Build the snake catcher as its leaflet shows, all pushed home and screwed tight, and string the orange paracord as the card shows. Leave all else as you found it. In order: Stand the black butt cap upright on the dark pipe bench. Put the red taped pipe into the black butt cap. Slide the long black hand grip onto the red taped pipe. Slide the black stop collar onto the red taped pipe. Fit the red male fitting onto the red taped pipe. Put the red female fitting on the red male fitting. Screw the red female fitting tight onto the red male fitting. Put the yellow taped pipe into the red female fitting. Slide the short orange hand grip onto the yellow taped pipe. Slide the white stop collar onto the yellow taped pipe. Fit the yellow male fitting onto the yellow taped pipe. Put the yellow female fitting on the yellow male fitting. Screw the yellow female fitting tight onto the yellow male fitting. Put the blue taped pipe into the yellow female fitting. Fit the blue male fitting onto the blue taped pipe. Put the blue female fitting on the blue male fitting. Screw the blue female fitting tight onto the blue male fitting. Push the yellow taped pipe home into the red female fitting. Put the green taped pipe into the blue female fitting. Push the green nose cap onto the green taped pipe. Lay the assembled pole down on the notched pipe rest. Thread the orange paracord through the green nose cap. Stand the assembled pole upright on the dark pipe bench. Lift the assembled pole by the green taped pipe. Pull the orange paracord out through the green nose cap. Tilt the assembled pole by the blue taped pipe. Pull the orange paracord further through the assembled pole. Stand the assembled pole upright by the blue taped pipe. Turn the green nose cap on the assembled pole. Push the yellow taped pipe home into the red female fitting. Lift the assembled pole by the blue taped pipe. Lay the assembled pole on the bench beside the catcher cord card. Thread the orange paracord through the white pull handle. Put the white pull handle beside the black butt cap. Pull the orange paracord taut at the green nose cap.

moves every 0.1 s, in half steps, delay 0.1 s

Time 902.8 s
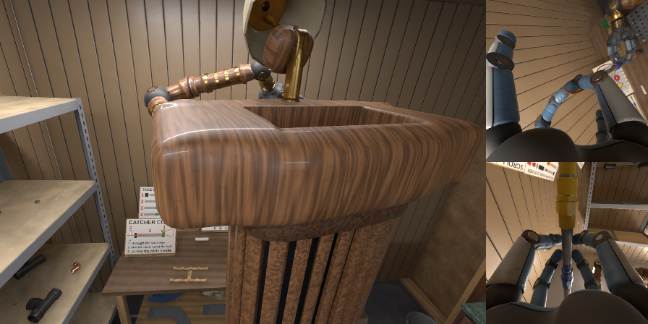C523 R540665541401500517488429430030t500475678i525501678m501525678r476499678e579676429 L548550528543567560529553420000t500507663i621500675m500492663r379500674e420536479

hold
hold
hold
hold
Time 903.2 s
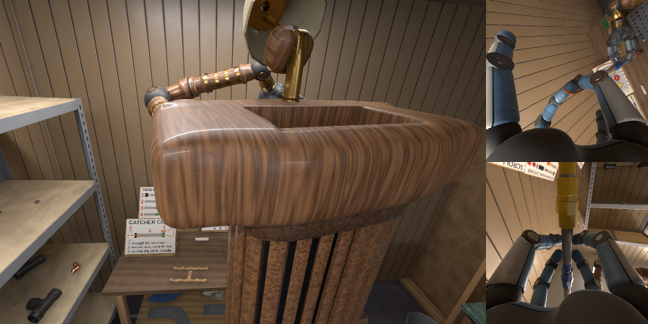C523 R540665541401500517488429430030t500475678i525501678m501525678r476499678e579676429 L548550528543567560529553420000t500507663i621500675m500492663r379500674e420536479

L498498496
hold
hold
Rt501508496i488492494m495489495r510506495
